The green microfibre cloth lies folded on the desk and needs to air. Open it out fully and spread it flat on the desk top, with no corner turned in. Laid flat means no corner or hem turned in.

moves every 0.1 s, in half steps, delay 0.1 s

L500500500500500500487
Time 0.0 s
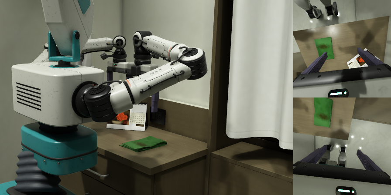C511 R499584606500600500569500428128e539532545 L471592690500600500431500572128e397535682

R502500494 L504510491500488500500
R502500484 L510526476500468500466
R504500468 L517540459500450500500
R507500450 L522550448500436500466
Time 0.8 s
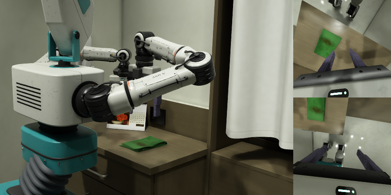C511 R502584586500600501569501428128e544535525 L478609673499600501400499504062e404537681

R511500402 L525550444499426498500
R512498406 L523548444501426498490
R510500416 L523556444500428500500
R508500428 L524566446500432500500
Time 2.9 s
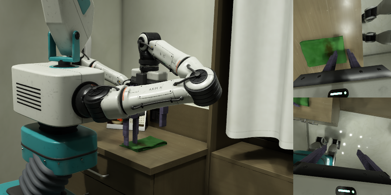C511 R505584557500600500569500428128e541543496 L487638656500600500427500432041e420546678

L500500500
hold
hold
hold
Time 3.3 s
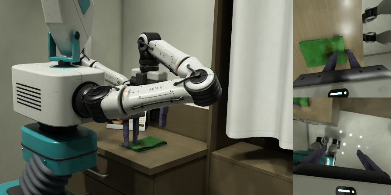C511 R505584557500600500569500428128e541543496 L487638656500600500427500432041e420546678

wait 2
L503498503500500500489
L508496508500500500477
L510498509
L508500508500500500472
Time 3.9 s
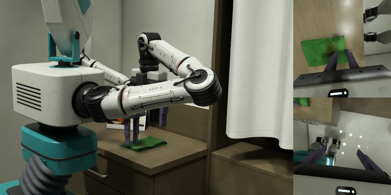C511 R505584557500600500569500428128e541543496 L488638657500600500427500432018e420546678

L508500508
L509500506
L505500503
L501500502
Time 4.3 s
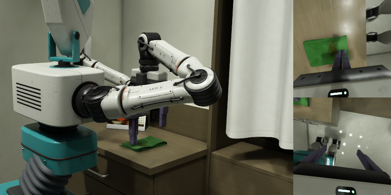C511 R505584557500600500569500428128e541543496 L490638659500600500427500432004e421546678

hold
L499496502
L501486502
L505474503
L510460509
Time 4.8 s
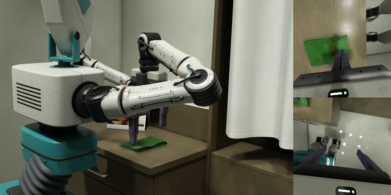C511 R505584557500600500569500428128e541543496 L490636659500600500427500432004e421545677

L515452512
L518452517
L518460517
L512476509
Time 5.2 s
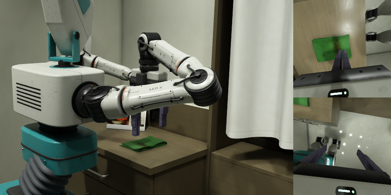C511 R505584557500600500569500428128e541543496 L493626662500600500427500432004e421542676

hold
hold
hold
L487514488500500500515
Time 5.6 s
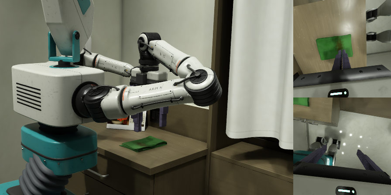C511 R505584557500600500569500428128e541543496 L494624663500600500427500432004e422542676

L475526477500500500534
L468534473
L468540473500498500535
L478542480
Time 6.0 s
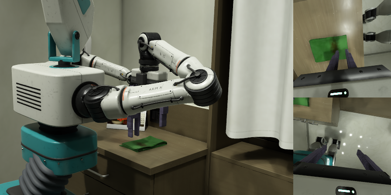C511 R505584557500600500569500428128e541543496 L488631657500600500427500432040e419543678

L490540489e502506501
L497524497e504504499
hold
L500500500
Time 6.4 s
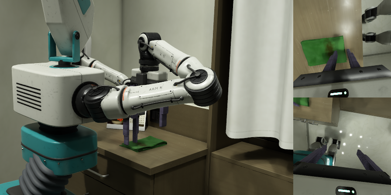C511 R505584557500600500569500428128e541543496 L487636656500600500427500431040e419545678

hold
hold
L500504500
L500510500
L500512500
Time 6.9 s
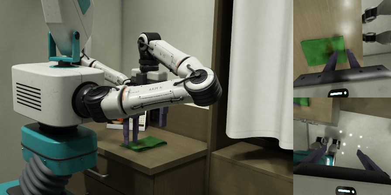C511 R505584557500600500569500428128e541543496 L487638656500600500427500431040e419545678

L501512498
L501510498
L500510500
L502512501
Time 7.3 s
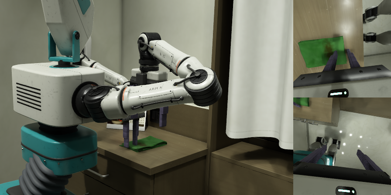C511 R505584557500600500569500428128e541543496 L487640656500600500427500431040e420546678

L502512501
L500512500
L498514499
L500500500
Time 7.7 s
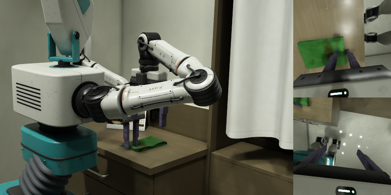C511 R505584556500600500569500428128e541543496 L487641656501600501427501431040e420547678

hold
hold
hold
hold
hold
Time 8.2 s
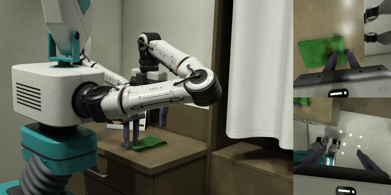C511 R505584557500600500569500428128e541543496 L487641656500600500427500431040e420547678

L501502504499502502489
L504502507499502502478
L508504508
L510502509500500500467
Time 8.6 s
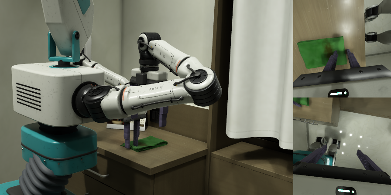C511 R505584557500600500569500428128e541543496 L488641657500600500427500432021e421547678

L508502508
L507504506500500500497
L505502505
hold
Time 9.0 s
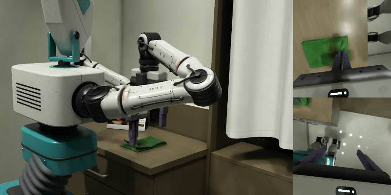C511 R505584557500600500569500428128e541543496 L490641659500600500427500432005e422548678

L501502502500500500506
L501500502
L501490502
L503476503
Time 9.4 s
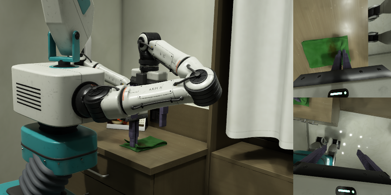C511 R505584557500600500569500428128e541543496 L490640659500600500427500432006e422548678

L508460508
L515450514
L520452518
L519460515
